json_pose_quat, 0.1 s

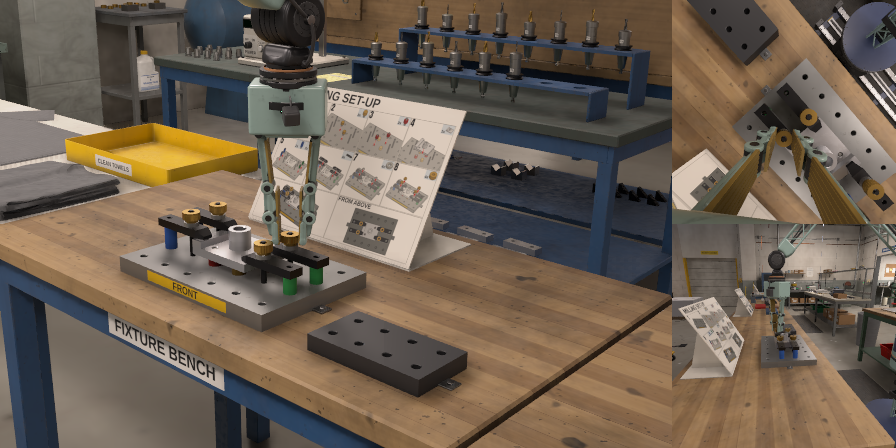R 869 -61 957, 0 0 -100, -64 77 0, 30. Camera -124 -1056 1436, 70 63 -32, 67 -74 1
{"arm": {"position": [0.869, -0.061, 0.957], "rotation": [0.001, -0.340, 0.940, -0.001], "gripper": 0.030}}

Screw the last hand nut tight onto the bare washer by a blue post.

{"arm": {"position": [0.869, -0.060, 0.957], "rotation": [0.000, -0.162, 0.987, 0.001], "gripper": 0.000}}
